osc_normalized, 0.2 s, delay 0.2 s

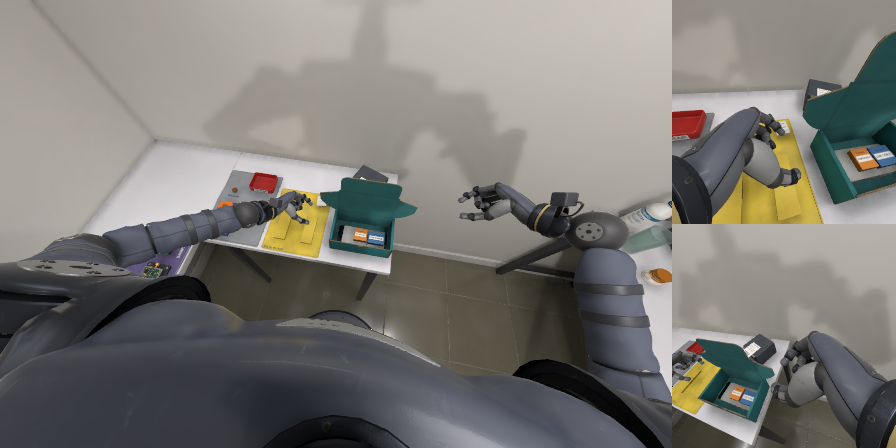R 471 -238 290, -2 71 -71, 100 3 0, 18, tips 15 24 124, 16 70 125, 6 44 75, -10 40 66, -22 39 60. L 479 194 98, 8 -66 -74, -99 -11 0, 39, tips 15 -10 124, 15 -84 125, 6 -44 74, -10 -40 66, -22 -39 59. Base. Head 12 62. Camera 111 14 768, 45 10 -89, 21 -98 0

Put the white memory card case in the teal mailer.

[0.000, 0.000, 0.000, 0.000, 0.000, 0.000, 0.64, 0.000, 0.000, 0.000, 0.000, 0.000, 0.000, 0.000, 0.000, 0.000, 0.000, 0.000, 0.000, 0.000, 0.000, 0.000, 0.200, -0.053, -0.054, -0.033, -0.006, 0.013, 0.18, 0.000, 0.000, 0.000, 0.000, 0.000, 0.000, 0.000, 0.000, 0.000, 0.000, 0.000, 0.000, 0.000, 0.000, 0.000, 0.000, 0.000, 0.000, 0.000, 0.000]
